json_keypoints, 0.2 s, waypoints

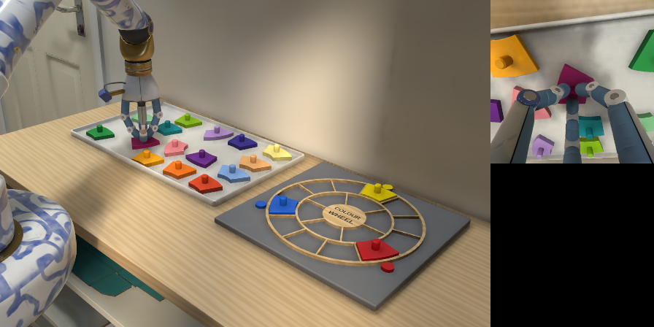R 573 257 32, 0 -1 -100, 58 82 -1, 9, tips 0 -12 146, 11 7 146, -11 6 146. Base. Camera -145 -703 543, 67 59 -44, 67 -74 3
{"arm": {"points": [573.3, 258.2, 152.5, 564.8, 245.1, 32.6, 581.7, 268.9, 32.4], "thumb": [0.0, -12.0, 146.4], "index": [11.4, 6.7, 146.0], "middle": [-10.8, 6.5, 146.2]}, "base": [0.0, 0.0, 0.000]}

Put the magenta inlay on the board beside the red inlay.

{"arm": {"points": [571.5, 243.2, 194.1, 565.8, 234.1, 74.2, 577.2, 250.6, 74.1], "thumb": [0.0, -8.0, 144.4], "index": [5.6, 3.7, 142.9], "middle": [-4.9, 3.5, 143.1]}, "base": [0.0, 0.7, 0.000]}
